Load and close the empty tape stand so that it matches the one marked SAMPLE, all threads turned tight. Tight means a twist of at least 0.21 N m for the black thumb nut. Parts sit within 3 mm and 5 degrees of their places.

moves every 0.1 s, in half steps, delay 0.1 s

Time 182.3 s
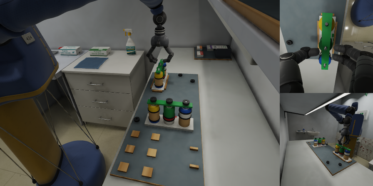C534 R522608495500600500404500527037t500470658i515529660m485529660e487487399

hold
R498496501t500498503i500503503m500502503
Rt500489511i500515513m500515513
Rt500463520i500538519m500537519
Rt500450516i500546515m500546515
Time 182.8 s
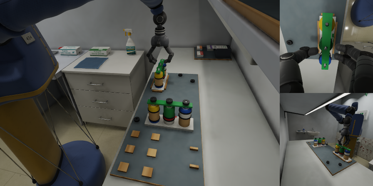C534 R522608495500600500404500527068t500455671i515546674m485546673e487487399

Rt500454506i500539506m500539506
Rm500522500
Rt500489497i500513498m500514498
hold
hold
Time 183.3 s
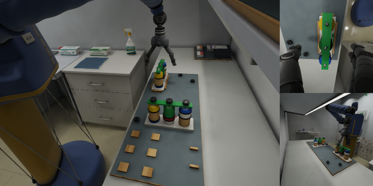C534 R522608495500600500404500527152t500409677i515589679m485590678e487487399

R499484503t500508500i500492499m500491500
R500472504t500512500i500489500m500488500
R504466505500496500500t500512500i500490500m500489500
R507468506500490500500t500509499i500490499m500490499
R511474506500484500500t500506500i500490500m500489500
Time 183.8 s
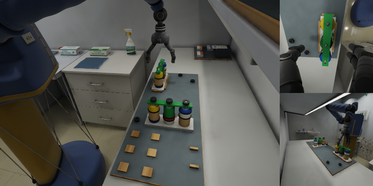C534 R524602496500600500403500523131t500423677i515576679m485576678e486483399

R512482508500478500500t500505500i500490500m500489500
R512488508500476500500t500506500i500489500m500489500
R510488509499476498500t500507500i500489500m500489500
R510490509499476498500t500508500i500489500m500489500
R513492510500476500500t500508500i500489500m500488500
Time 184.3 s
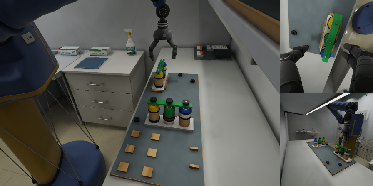C534 R527599497500600500400500502104t500433677i515559678m485559678e485480402

R515496509500476500500t500508500i500489500m500488500
R515498509500476500500t500508500i500489500m500488500
R514498507500476500500t500509500i500488500m500488500
R512500508500476500500t500509500i500488500m500488500
R513500510499476498500t500509500i500488500m500488500e495496524
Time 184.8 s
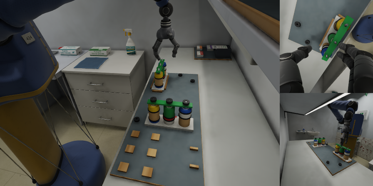C534 R532599499500600500402500479073t500446677i515542678m485541678e484479407

R515500509499476498500t500511500i500487500m500488500e495496524
R514500507500476500500t500512500i500494500m500494500e496500521
R513502510500476500500t500512500i500494500m500495500
R513502510500476500500t500512500
R512502508502476499500t500501499i500498499
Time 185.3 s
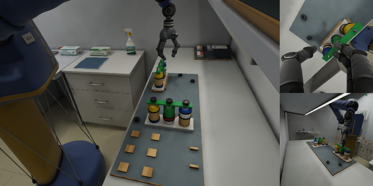C534 R536600501500600499409500459047t500461677i515531678m485530678e483478411

R514502507502476499500t500503499i500495499m500496499
R514504507499476498500t500502500i500499500m500499500
R513504510499476498500t500505500i500498500m500498500
R511504510500476500500t500507499i500497499m500497499
R512504508500476500500t500503500i500501500m500501500
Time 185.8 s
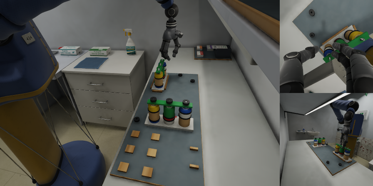C534 R540602503500600500421500438036t500468676i515527678m485526678e482478417

R512504508500476500500
R512504508500476500500t500500501
R511506506501476497500
R512506508501476497500m500501500
R512506508500476500500e502520519
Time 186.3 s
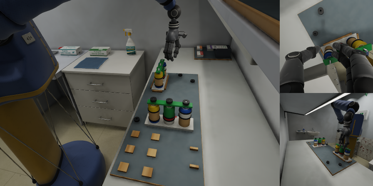C534 R544604505500600500438500422036t500470677i515528678m485528678e481478421

R512506508500476500500e506530519
R512510508500476500500e504528520
R523520512500482500500e505540531
R534530518e508564538
R537542521499498498500e507574545
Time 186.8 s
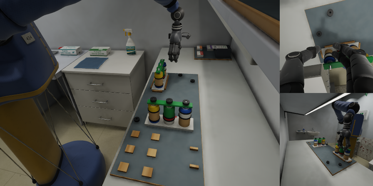C534 R551609507500600500452500412036t500470677i515528678m485528678e483486427

R535552520499498498500e505580546
R529554516e504582544
R523556512e501576541
R517552508
R510548507
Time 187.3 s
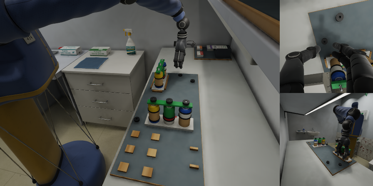C534 R559624511499600500453499412036t500470677i515528678m485528678e483504437

R502542505e500558520
R501536502e501554513
R500528500e499546513
R498520501e497534514
R496510502e499520512
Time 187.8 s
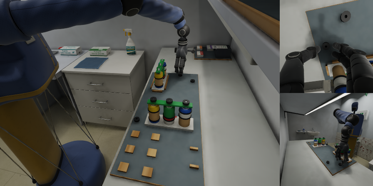C534 R560633511500600500453500412036t500470677i515528678m485528678e484513438

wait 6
R496498500
hold
hold
hold
R497504503
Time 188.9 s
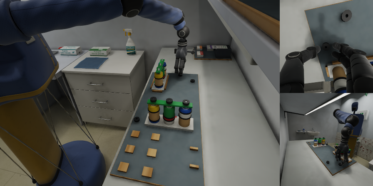C534 R560634511500600500453500412036t500470677i515528678m485528678e484514438

R496510506
R494518507
R495524504
R496526502
R497520499
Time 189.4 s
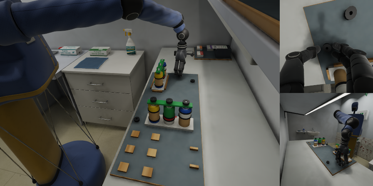C534 R560639512500600500453500412036t500470677i515528678m485528678e483517440

R497510499
hold
hold
Rt500505500i500495500m500495500
hold
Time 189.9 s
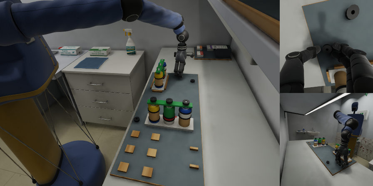C534 R560640512500600500453501412035t500471677i515528678m485528678e484519440

hold
Rt500506500i500495500m500495500
Ri500495500m500495500
Rt500506499m500495500
Rt500507499i500495500m500495500
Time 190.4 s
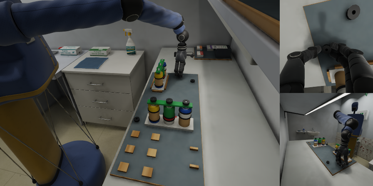C534 R560640513501600501453501412025t500473677i515520678m485520678e484518439

Ri500495500m500495500
R494506496t500502499i500495500m500495500
Rt500505498i500499499m500498499
Rt500511497i500495498m500495498
Rt500517494i500492496m500492496
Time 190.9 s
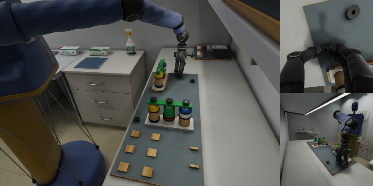C534 R560640513501600501453501412022t500472677i515517678m485516678e484518439

R494494496t500518494i500491497m500491497
R494472496m500491496
R490442493i500491497m500490496
R481414487t500514495i500490496m500489496
R467404475
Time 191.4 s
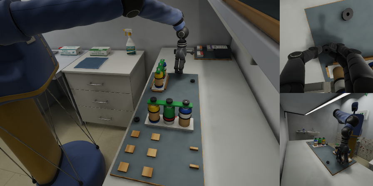C534 R558630511501600500453500412018t500476676i515517678m485517678e485510434

R453406464
R444416452
R435428446
R430442445499490503500
R434454448499470503500
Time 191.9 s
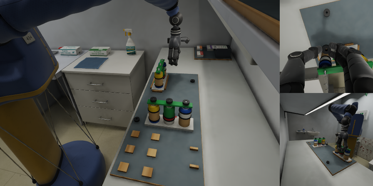C534 R545611500502600500454501411018t500476676i515517678m485517678e487493415

R441464456500444504500
R451472463500418504500e487446466
R458478468499404503500
R460480469499400503500
R460482468499398503500
